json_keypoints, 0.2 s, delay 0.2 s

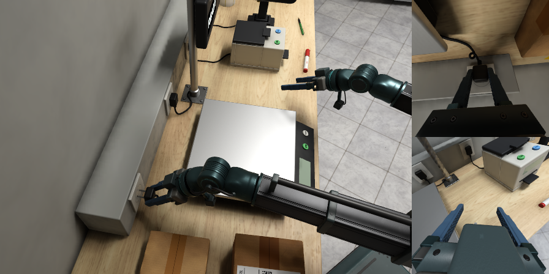R 796 71 108, 78 25 -58, 12 -96 -25, 80. L 714 671 78, 50 51 -70, -71 71 1, 35. Camera 312 773 887, 48 -34 -81, -57 -82 1
{"right": {"points": [702.9, 41.4, 177.9, 790.0, 119.4, 120.9, 802.2, 23.3, 96.0]}, "left": {"points": [653.6, 610.4, 162.8, 694.2, 690.6, 78.7, 733.0, 651.6, 78.2]}}

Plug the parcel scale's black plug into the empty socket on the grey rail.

{"right": {"points": [702.7, 41.5, 178.1, 789.8, 119.5, 121.2, 802.1, 23.4, 96.3]}, "left": {"points": [658.9, 616.8, 164.0, 711.5, 685.2, 80.0, 725.7, 671.1, 79.8]}}
